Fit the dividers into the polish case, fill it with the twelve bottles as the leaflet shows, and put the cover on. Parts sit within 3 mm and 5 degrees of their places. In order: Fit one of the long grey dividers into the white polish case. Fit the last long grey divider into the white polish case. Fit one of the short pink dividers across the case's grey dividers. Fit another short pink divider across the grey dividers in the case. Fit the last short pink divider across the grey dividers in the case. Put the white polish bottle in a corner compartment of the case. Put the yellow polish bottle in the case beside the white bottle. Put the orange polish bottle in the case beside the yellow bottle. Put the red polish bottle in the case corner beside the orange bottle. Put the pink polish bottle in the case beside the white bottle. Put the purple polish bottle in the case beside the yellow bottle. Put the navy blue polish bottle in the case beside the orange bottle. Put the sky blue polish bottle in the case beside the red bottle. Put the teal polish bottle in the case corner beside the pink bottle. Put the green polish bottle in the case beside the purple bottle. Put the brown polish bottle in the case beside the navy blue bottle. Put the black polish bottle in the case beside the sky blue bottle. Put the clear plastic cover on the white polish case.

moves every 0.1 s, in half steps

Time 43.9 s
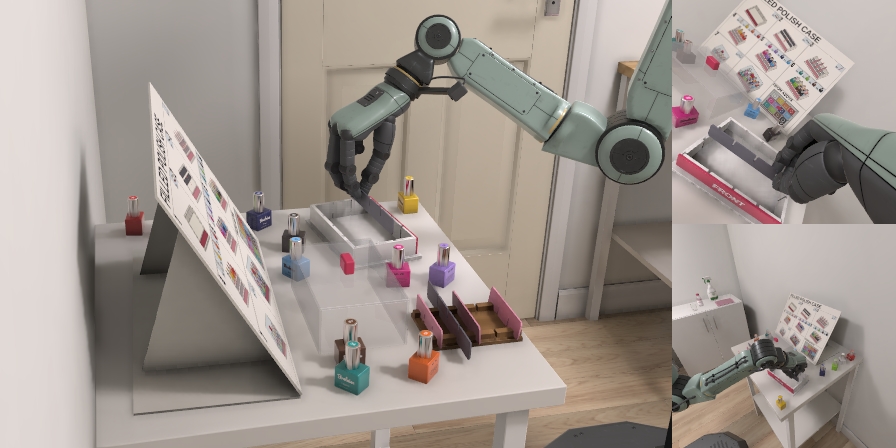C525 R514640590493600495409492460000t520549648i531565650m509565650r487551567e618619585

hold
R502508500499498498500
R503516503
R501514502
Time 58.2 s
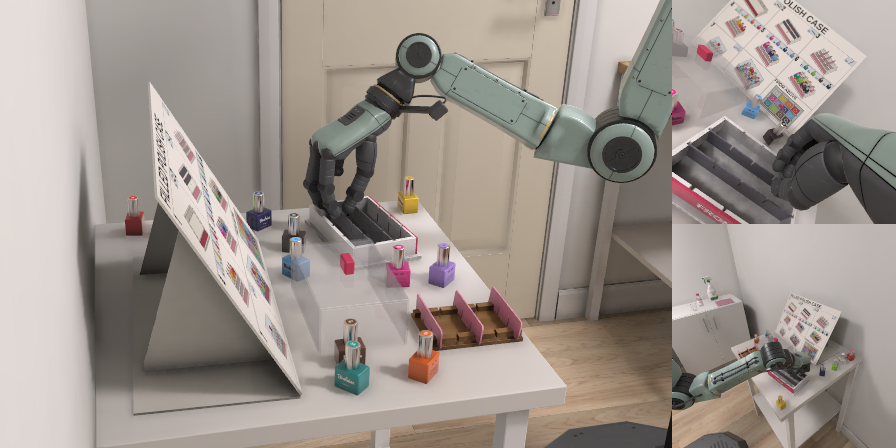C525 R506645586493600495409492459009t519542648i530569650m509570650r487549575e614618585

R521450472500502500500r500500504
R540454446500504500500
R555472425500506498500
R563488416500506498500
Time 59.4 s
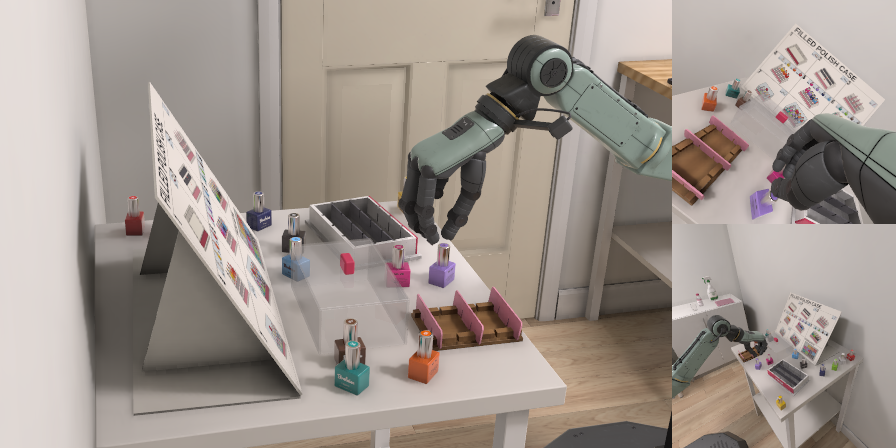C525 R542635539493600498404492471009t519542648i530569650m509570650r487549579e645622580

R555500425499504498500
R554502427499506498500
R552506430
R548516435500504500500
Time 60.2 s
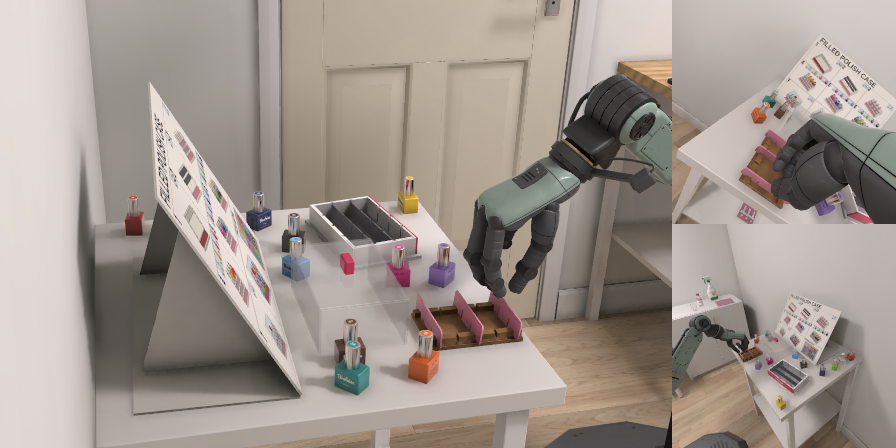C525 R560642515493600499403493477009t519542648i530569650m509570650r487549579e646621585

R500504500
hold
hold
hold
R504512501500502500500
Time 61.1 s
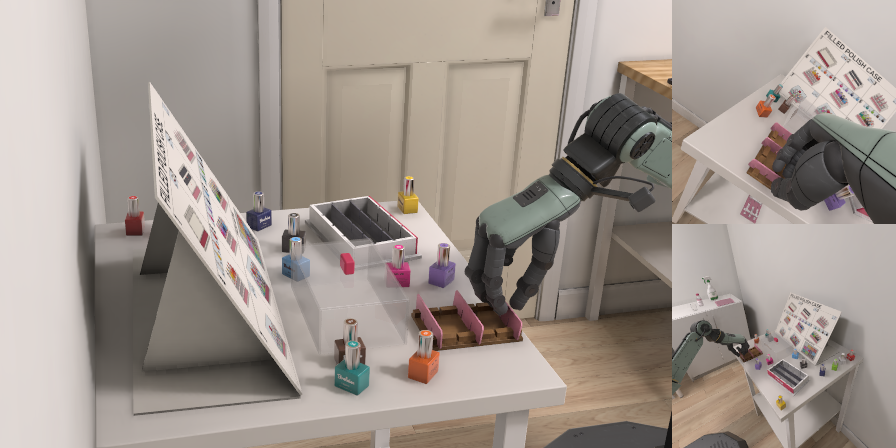C525 R561648515493600498403493478009t519542648i530569650m509570650r487549579e648621587

hold
hold
hold
Rt500503500i500497500m500496500
Rt500504500i500495500m500494500
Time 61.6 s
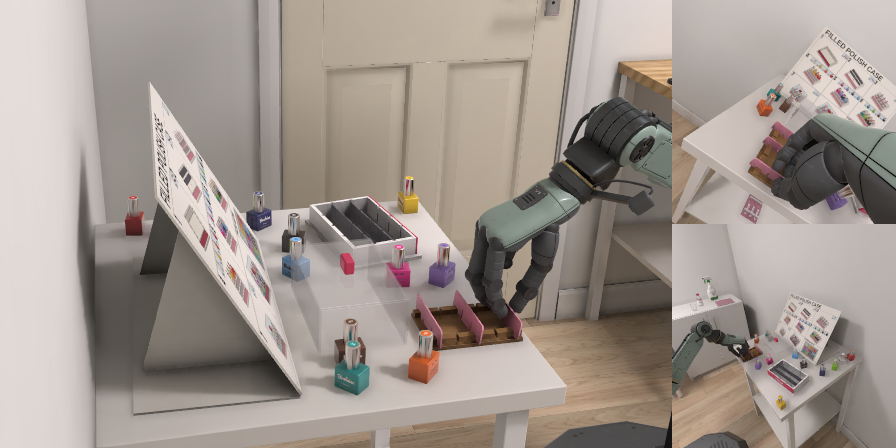C525 R561649515493600498403493478005t519544649i531568650m509568650r487549579e648621588

Rt500504500i500495500m500494500
Rt500504500i500495500m500495500
R500488500500502500500t500501500i500498500m499499499
R500466502500506500500t500504498i499498499m499497498
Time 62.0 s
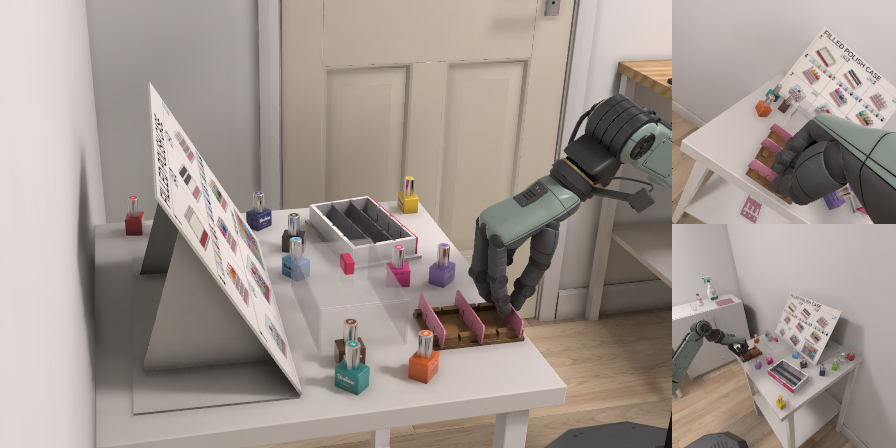C525 R561647515493600498402493479000t519545649i531564650m508564650r487549579e648621587

R492452508500516500500t501510496i499496498m499495497r500500497
R483448519500528500500t502513495i499495497m500494497
R475452529500534500500t501512496r500500496
R468462540500534500500t501511497i499495498r500500497
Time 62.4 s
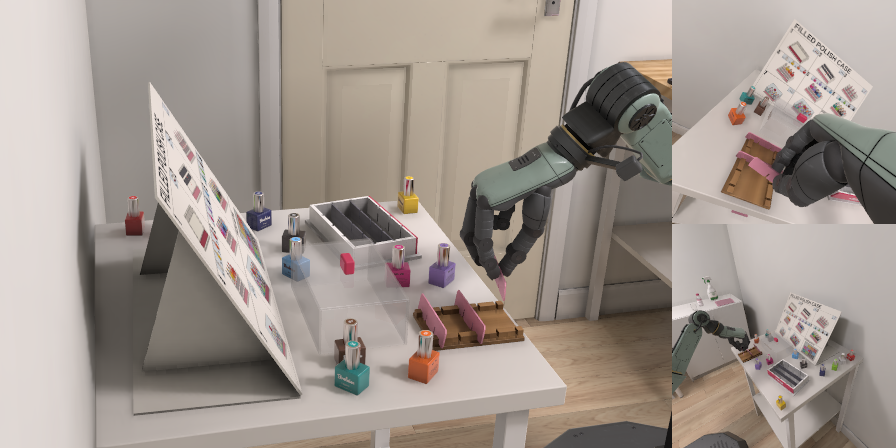C525 R557636520493600499400493500000t520547648i531564649m509564650r487549575e643622582

R462474547500536500500r500500497
R460482548502536500500r500500497
R459486550502536500500r500501497
R459490550500536500500r500501497
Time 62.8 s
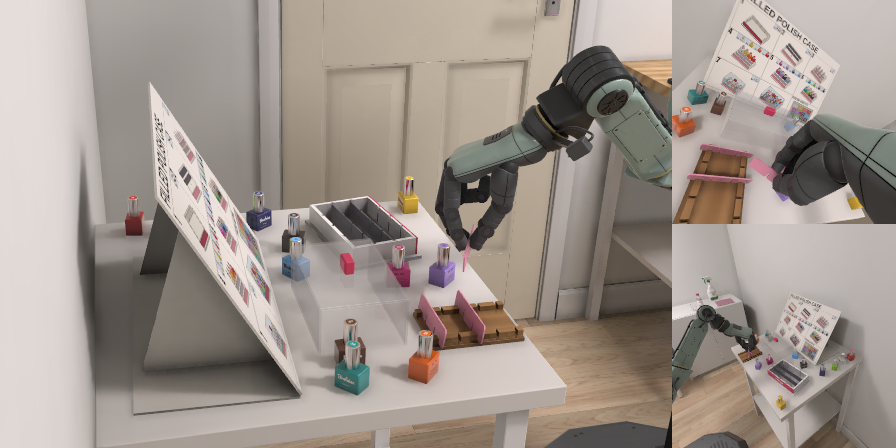C525 R548632531493600501404493527000t520548648i531564650m509564650r487549571e638622577

R457494551500536500500
R459496552502536500500r500501497
R459498552502536500500
R457498551502536500500
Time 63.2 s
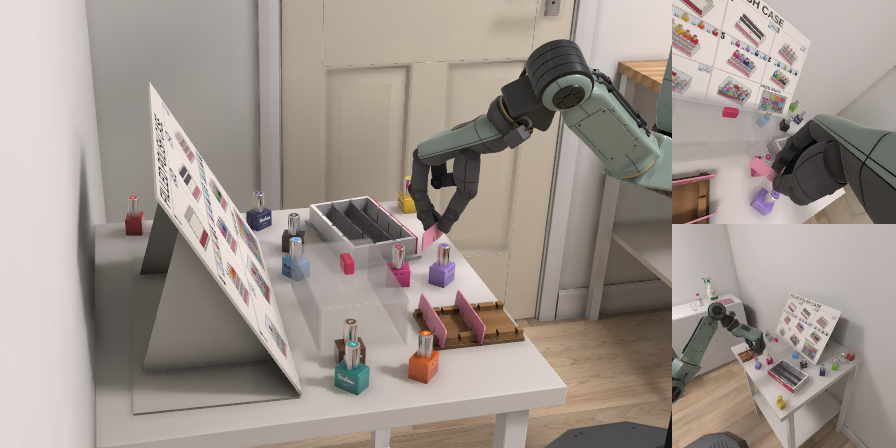C525 R539632543494600502415494553000t520548648i531564650m509564650r487550568e632621572

R457500551502534500500r499501499
R459500552501534502500
R459500550501536502500
R459500550502536500500
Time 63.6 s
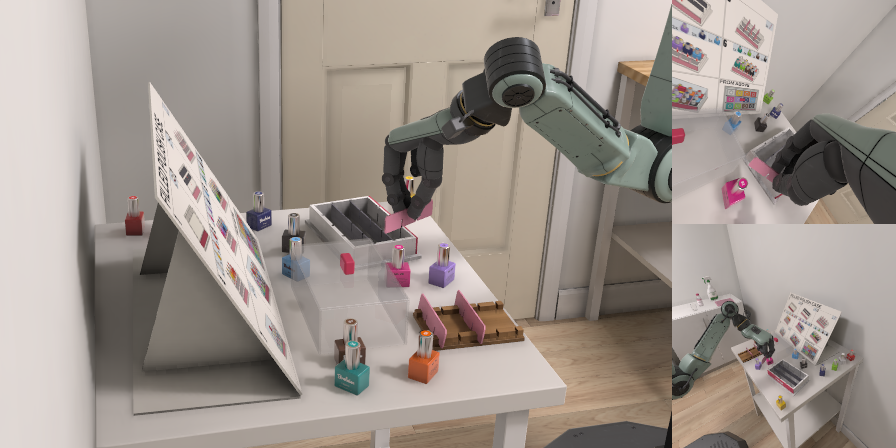C525 R530632554494600504433493574000t520548648i531564650m509564650r486551568e623620569

R459500550500536500500
R459500552500534500500
R462506548501532502500
R468520540501532502500
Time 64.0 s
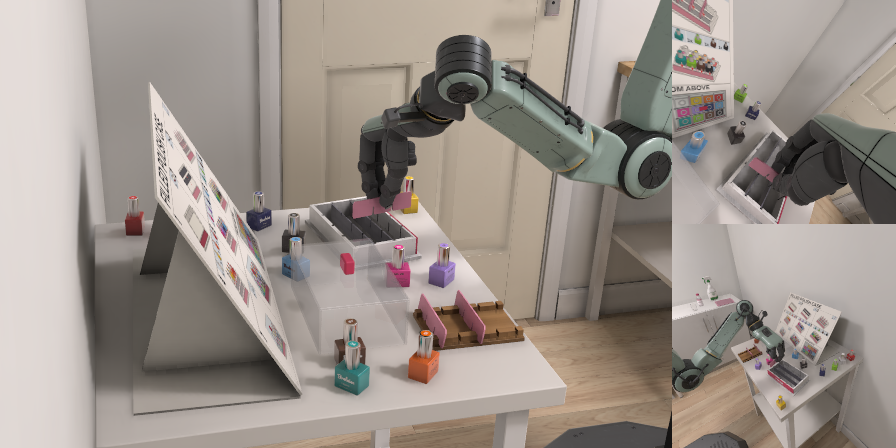C525 R521633565495600505454493589000t520548648i531564650m509564650r486551568e613618567

R477532527502524500500
R489540512
R498534501
R502516499
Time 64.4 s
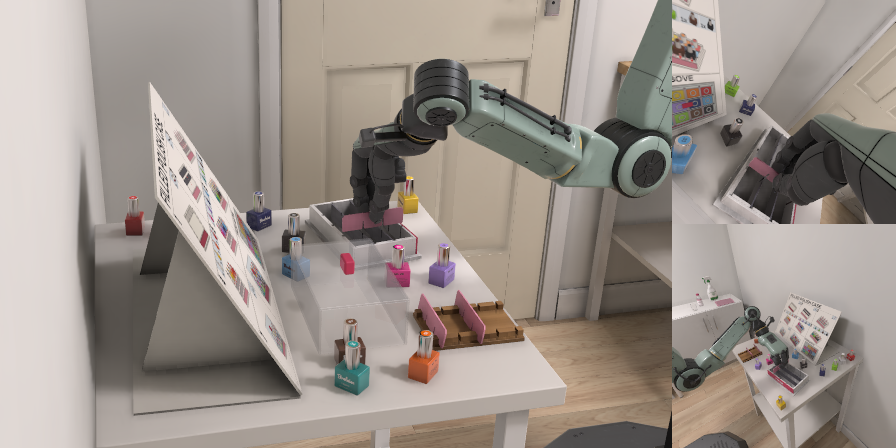C525 R519640568496600506461493592000t520548648i531564650m509564650r486551568e611617567

hold
hold
hold
hold
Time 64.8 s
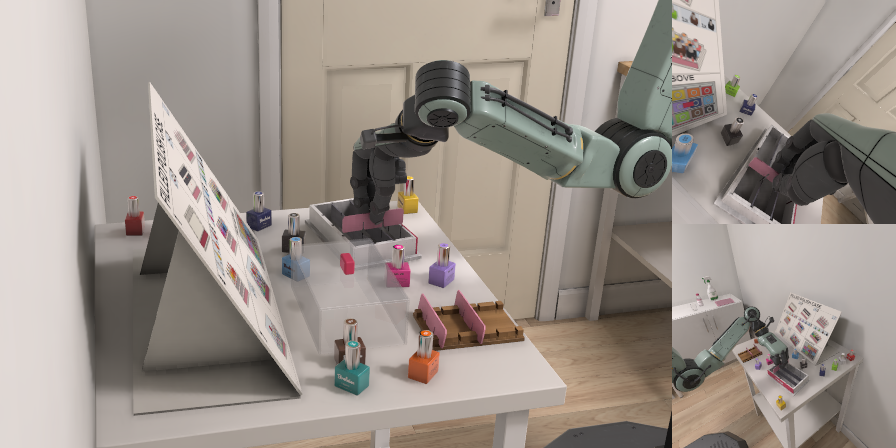C525 R519640568496600506461492592000t520548648i531564650m509564650r486551568e612617567

R500502500500498500500
R500506500502496500500
R500506500
R500506500
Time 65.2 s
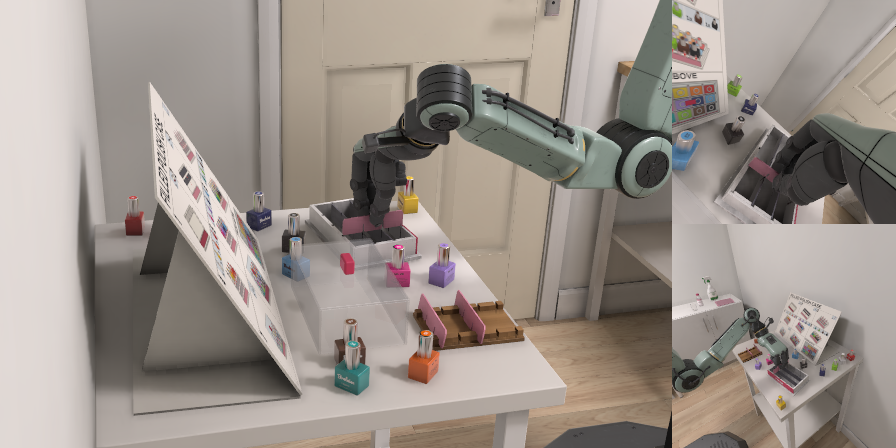C525 R519641568495600507459491591000t520548648i531564650m509564650r486551568e613618567

R500504500500496500500
R500502500500494500500
R500502502500498500500
R500502500500504500500
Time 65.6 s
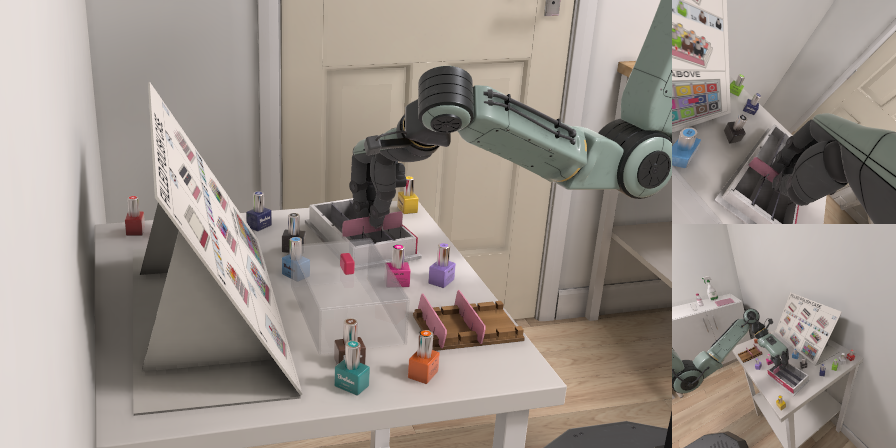C525 R519642568495600507457491590000t520548648i531564650m509564650r486551568e614618568

R500502500500508500500
R502502500500510500500
hold
R500502500500500500500
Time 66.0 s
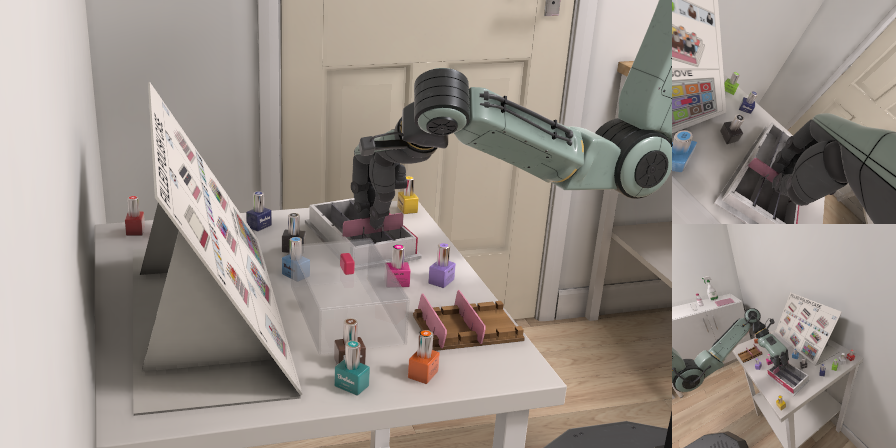C525 R519642568496600507462491592000t520548648i531564650m509564650r486551568e612617567

R498504500500496500500
R498506500500494500500
R500508500
R500510500
